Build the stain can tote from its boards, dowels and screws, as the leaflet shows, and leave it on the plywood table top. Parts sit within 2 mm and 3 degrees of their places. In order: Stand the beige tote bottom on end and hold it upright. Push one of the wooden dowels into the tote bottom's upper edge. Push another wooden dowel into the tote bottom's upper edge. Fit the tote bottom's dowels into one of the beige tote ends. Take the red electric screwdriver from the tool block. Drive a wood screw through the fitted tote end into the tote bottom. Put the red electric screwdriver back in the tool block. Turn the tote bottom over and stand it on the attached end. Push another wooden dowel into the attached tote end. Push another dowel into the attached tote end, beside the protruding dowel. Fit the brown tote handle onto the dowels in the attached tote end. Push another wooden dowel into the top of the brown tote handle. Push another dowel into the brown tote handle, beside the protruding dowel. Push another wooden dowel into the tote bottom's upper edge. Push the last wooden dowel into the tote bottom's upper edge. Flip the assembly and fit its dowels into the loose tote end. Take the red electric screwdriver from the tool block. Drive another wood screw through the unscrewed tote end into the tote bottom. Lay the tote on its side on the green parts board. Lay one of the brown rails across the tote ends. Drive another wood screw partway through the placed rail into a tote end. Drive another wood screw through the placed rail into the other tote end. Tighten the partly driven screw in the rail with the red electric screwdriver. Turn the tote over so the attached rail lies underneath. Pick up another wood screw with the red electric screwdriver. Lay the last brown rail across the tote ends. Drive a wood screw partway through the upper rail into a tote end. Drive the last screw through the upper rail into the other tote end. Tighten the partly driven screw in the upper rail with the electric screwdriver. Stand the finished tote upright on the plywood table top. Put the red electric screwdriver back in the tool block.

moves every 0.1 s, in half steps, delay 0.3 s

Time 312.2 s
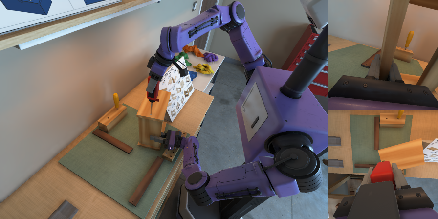C544 R494614390473596507529501596046e571555442 L496695390402497521521500598020e542655306

hold
R502498502 L504504499
R502468502
R504462501e504494493
R506466499 L504504499
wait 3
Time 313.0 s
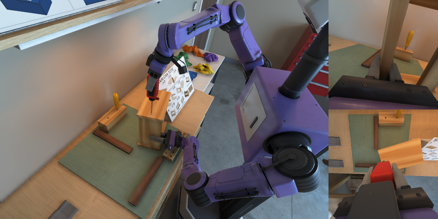C544 R493611391475597508530500595046e572555440 L496695390402498521521500598020e541655306

hold
hold
hold
R502500502
hold
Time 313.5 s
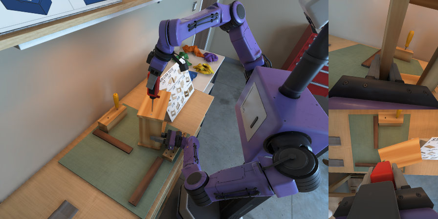C544 R494610391475597508530500595046e572555441 L496695390402498520520500598020e542655306

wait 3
L524486493499500504500
L546466487500500510500
L571444483499502512500e504504470
L583428483504502511500e507508469
L592426481505500507500e513514468
